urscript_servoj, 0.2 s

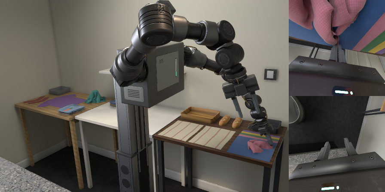R joints 128 31 -119 107 -61 11 59, 577 -211 1312, 32 10 -94, 90 29 34, 46. L joints 59 52 -119 57 -9 3 -73, 539 571 836, 42 -1 -91, 1 100 -1, 2. Torso joints 940. Base. Camera 787 -1108 1645, -57 77 -29, 82 58 -6
servoj([2.2317, 0.5335, -2.0804, 1.8738, -1.0683, 0.1976, 1.0285]) # right
rq_move(147) # right
servoj([1.0231, 0.9117, -2.0852, 0.9881, -0.1537, 0.0469, -1.2721]) # left
rq_move(251) # left
set_torso([0.940])
set_base([0.000, 0.000, 0.0000])

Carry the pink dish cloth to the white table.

servoj([2.2322, 0.5342, -2.0802, 1.8754, -1.0685, 0.1971, 1.0294]) # right
servoj([1.0481, 0.9398, -2.0877, 1.0481, -0.1680, 0.0175, -1.2776]) # left
rq_move(255) # left
set_base([0.000, 0.000, 0.0003])
